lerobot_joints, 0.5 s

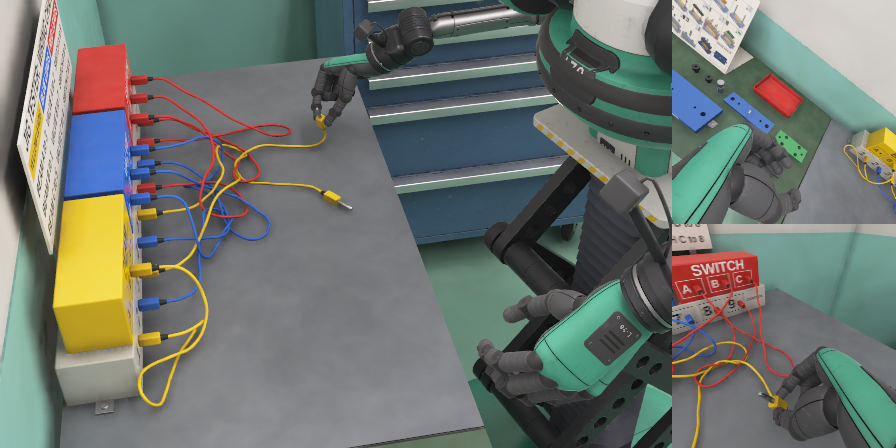R joints -53 11 39 134 16 -41 77, 252 -482 71, 52 15 -84, 29 -96 1, 1, tips 11 36 124, 16 58 125, 7 45 63, -10 43 56, -22 42 51. L joints 53 112 -52 127 119 -36 63, 421 304 318, 14 -81 -57, -81 -42 40, 25, tips 15 -26 124, 21 -67 126, 4 -67 125, -12 -68 122, -27 -69 109. Torso joints 271. Base. Camera 805 795 939, -32 -71 -62, -90 43 -3
{"right_j1.pos": -53.4, "right_j2.pos": 10.7, "right_j3.pos": 39.4, "right_j4.pos": 134.3, "right_j5.pos": 16.5, "right_j6.pos": -41.4, "right_j7.pos": 76.5, "right_grip.pos": 1, "right_thumb_x.pos": 10.9, "right_thumb_y.pos": 35.6, "right_thumb_z.pos": 124.1, "right_index_x.pos": 16.5, "right_index_y.pos": 58.2, "right_index_z.pos": 124.8, "right_middle_x.pos": 6.6, "right_middle_y.pos": 44.7, "right_middle_z.pos": 63.0, "right_ring_x.pos": -9.8, "right_ring_y.pos": 42.7, "right_ring_z.pos": 55.8, "right_little_x.pos": -22.2, "right_little_y.pos": 42.2, "right_little_z.pos": 50.5, "left_j1.pos": 53.1, "left_j2.pos": 112.3, "left_j3.pos": -52.0, "left_j4.pos": 126.8, "left_j5.pos": 118.8, "left_j6.pos": -35.5, "left_j7.pos": 63.3, "left_grip.pos": 26, "left_thumb_x.pos": 15.3, "left_thumb_y.pos": -26.4, "left_thumb_z.pos": 124.3, "left_index_x.pos": 21.0, "left_index_y.pos": -66.5, "left_index_z.pos": 125.6, "left_middle_x.pos": 4.1, "left_middle_y.pos": -66.9, "left_middle_z.pos": 125.4, "left_ring_x.pos": -12.4, "left_ring_y.pos": -67.6, "left_ring_z.pos": 121.6, "left_little_x.pos": -27.4, "left_little_y.pos": -69.4, "left_little_z.pos": 109.4, "t1.pos": 270.5, "forward.pos": 0.0, "left.pos": 0.0, "turn_left.pos": 0.0}

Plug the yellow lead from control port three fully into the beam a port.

{"right_j1.pos": -35.1, "right_j2.pos": 13.0, "right_j3.pos": 19.8, "right_j4.pos": 141.9, "right_j5.pos": -8.7, "right_j6.pos": -66.5, "right_j7.pos": 90.9, "right_grip.pos": 0, "right_thumb_x.pos": 17.9, "right_thumb_y.pos": 54.3, "right_thumb_z.pos": 118.2, "right_index_x.pos": 18.4, "right_index_y.pos": 43.2, "right_index_z.pos": 119.8, "right_middle_x.pos": 6.5, "right_middle_y.pos": 44.8, "right_middle_z.pos": 63.0, "right_ring_x.pos": -9.9, "right_ring_y.pos": 42.8, "right_ring_z.pos": 55.7, "right_little_x.pos": -21.8, "right_little_y.pos": 42.2, "right_little_z.pos": 50.4, "left_j1.pos": 53.0, "left_j2.pos": 112.2, "left_j3.pos": -52.1, "left_j4.pos": 126.7, "left_j5.pos": 118.7, "left_j6.pos": -35.4, "left_j7.pos": 63.2, "left_grip.pos": 27, "left_thumb_x.pos": 15.3, "left_thumb_y.pos": -26.5, "left_thumb_z.pos": 124.4, "left_index_x.pos": 20.9, "left_index_y.pos": -66.5, "left_index_z.pos": 125.6, "left_middle_x.pos": 4.1, "left_middle_y.pos": -67.3, "left_middle_z.pos": 125.4, "left_ring_x.pos": -12.4, "left_ring_y.pos": -67.5, "left_ring_z.pos": 121.7, "left_little_x.pos": -27.3, "left_little_y.pos": -69.8, "left_little_z.pos": 109.4, "t1.pos": 271.6, "forward.pos": 0.1, "left.pos": 0.1, "turn_left.pos": 0.0}
